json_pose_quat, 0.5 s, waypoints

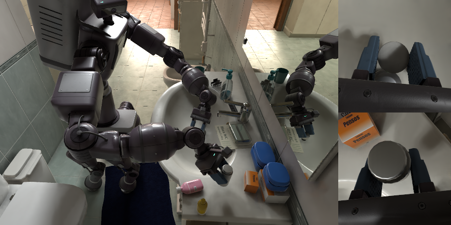R 679 -612 914, 65 -39 -65, -49 -87 2, 39. L 612 -274 785, -31 -66 -69, -91 42 0, 41. Camera 517 -1034 1557, -4 75 -65, 100 5 -1
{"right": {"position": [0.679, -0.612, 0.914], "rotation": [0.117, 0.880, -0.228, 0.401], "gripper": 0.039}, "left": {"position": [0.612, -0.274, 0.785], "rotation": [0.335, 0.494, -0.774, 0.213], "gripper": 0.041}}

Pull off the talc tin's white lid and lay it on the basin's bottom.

{"right": {"position": [0.699, -0.672, 0.878], "rotation": [0.151, 0.845, -0.307, 0.411], "gripper": 0.029}, "left": {"position": [0.615, -0.280, 0.729], "rotation": [0.333, 0.503, -0.768, 0.216], "gripper": 0.031}}
